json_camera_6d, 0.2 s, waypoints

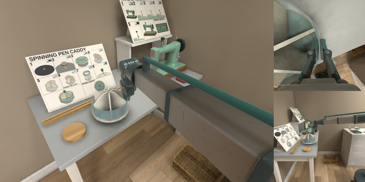R -53 36 759, -11 57 81, 94 -20 27, 2. Base. Camera 541, 2 -82 -56
{"arm": {"position": [-0.053, 0.036, 0.759], "rotation": [-0.313, -0.798, 0.515, 0.943, -0.198, 0.266], "gripper": 0.002}, "base": [0.000, 0.000, 0.000]}

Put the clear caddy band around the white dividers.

{"arm": {"position": [-0.053, 0.040, 0.761], "rotation": [-0.312, -0.799, 0.515, 0.943, -0.195, 0.268], "gripper": 0.000}, "base": [0.000, 0.000, 0.000]}
